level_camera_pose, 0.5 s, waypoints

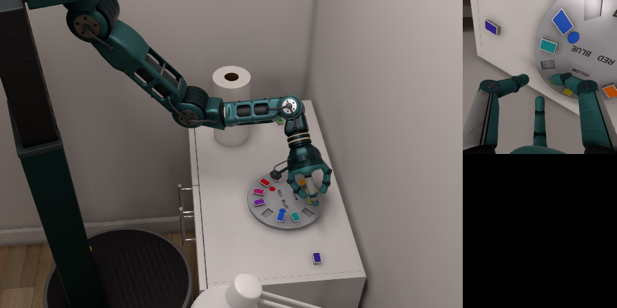R 222 1175 1081, 28 94 -20, 0 21 98, 43, tips 0 -30 153, 26 15 153, -26 15 152. Base. Camera 1255, 0 69 73, 100 0 0
R556794520528594480500521598043t500500500i500500500m500500500 B500500500

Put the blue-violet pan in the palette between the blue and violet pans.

R553793504545589495519496598044
